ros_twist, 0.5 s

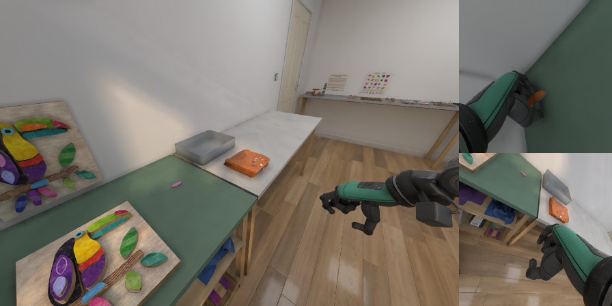R 435 -270 949, 0 0 -100, 77 64 0, 23, tips 17 21 107, 16 73 107, 6 43 74, -10 41 66, -21 39 59. L 191 897 797, -23 14 -96, -51 -86 -1, 7, tips 18 -31 106, 18 -62 107, 7 -43 71, -10 -40 62, -21 -40 56. Base. Camera 167 3 1289, 88 4 -48, 4 -100 -1

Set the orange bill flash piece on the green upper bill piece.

right_twist: {linear: {x: 0.000, y: 0.000, z: 0.000}, angular: {x: 0.00, y: 0.00, z: 0.00}}
right_gripper: {position: 0.023}
right_thumb: {thumb_x: 0.000, thumb_y: 0.000, thumb_z: 0.000}
right_index: {index_x: 0.000, index_y: 0.000, index_z: 0.000}
right_middle: {middle_x: 0.000, middle_y: 0.000, middle_z: 0.000}
right_ring: {ring_x: 0.000, ring_y: 0.000, ring_z: 0.000}
right_little: {little_x: 0.000, little_y: 0.000, little_z: 0.000}
left_twist: {linear: {x: 0.005, y: 0.001, z: 0.030}, angular: {x: 0.00, y: 0.00, z: 0.00}}
left_gripper: {position: 0.000}
left_thumb: {thumb_x: 0.000, thumb_y: 0.000, thumb_z: 0.000}
left_index: {index_x: 0.000, index_y: 0.000, index_z: 0.000}
left_middle: {middle_x: 0.000, middle_y: -0.002, middle_z: -0.009}
left_ring: {ring_x: 0.000, ring_y: 0.000, ring_z: -0.005}
left_little: {little_x: -0.002, little_y: -0.003, little_z: -0.007}
cmd_vel: {linear: {x: 0.000, y: 0.000}, angular: {z: 0.000}}
